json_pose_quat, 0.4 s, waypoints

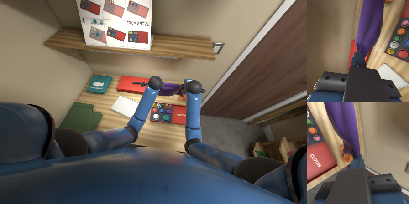R 607 -155 262, 64 0 -77, 77 0 64, 3. L 606 47 264, 64 0 -77, -77 0 -64, 2. Base. Camera 97 9 861, 50 7 -86, 14 -99 0
{"right": {"position": [0.607, -0.155, 0.262], "rotation": [0.241, 0.664, 0.665, 0.243], "gripper": 0.003}, "left": {"position": [0.606, 0.047, 0.264], "rotation": [0.240, -0.665, 0.664, -0.242], "gripper": 0.002}, "base": [0.000, 0.000, 0.000]}

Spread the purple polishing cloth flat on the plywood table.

{"right": {"position": [0.607, -0.156, 0.301], "rotation": [0.242, 0.664, 0.665, 0.243], "gripper": 0.000}, "left": {"position": [0.606, 0.047, 0.302], "gripper": 0.001}}
